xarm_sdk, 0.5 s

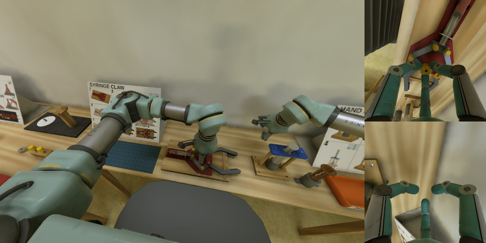R 572 -324 120, 44 -8 -89, 80 -42 43, 29, tips 0 -22 133, 19 11 132, -19 11 133. L 391 -25 100, 6 -1 -100, 61 79 3, 19, tips 0 18 146, 14 -8 145, -16 -9 146. Base. Camera 107 12 580, 70 12 -71, 17 -98 0
right.set_servo_cartesian([572.1, -324.4, 119.6, 154.1, -6.8, 65.7])
right.set_gripper_position(172)
right.move_thumb(0.0, -22.5, 132.8)
right.move_index(19.4, 10.9, 132.3)
right.move_middle(-19.4, 11.1, 132.6)
left.set_servo_cartesian([391.4, -24.9, 100.1, 178.2, 3.0, 142.5])
left.set_gripper_position(113)
left.move_thumb(0.0, 18.1, 145.6)
left.move_index(13.7, -7.9, 145.4)
left.move_middle(-16.0, -9.0, 145.6)
base.move(0.0, 0.0, 0.0)

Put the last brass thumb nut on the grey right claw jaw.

right.set_servo_cartesian([572.2, -324.0, 119.7, 154.1, -6.8, 65.8])
right.set_gripper_position(174)
right.move_thumb(0.0, -23.1, 132.1)
right.move_index(19.4, 11.1, 132.3)
right.move_middle(-18.9, 11.4, 132.3)
left.set_servo_cartesian([390.8, -64.0, 82.6, 180.0, 0.0, 149.9])
left.set_gripper_position(25)
left.move_thumb(0.0, 6.1, 140.6)
left.move_index(-4.3, -0.9, 135.4)
left.move_middle(1.5, 0.5, 136.1)
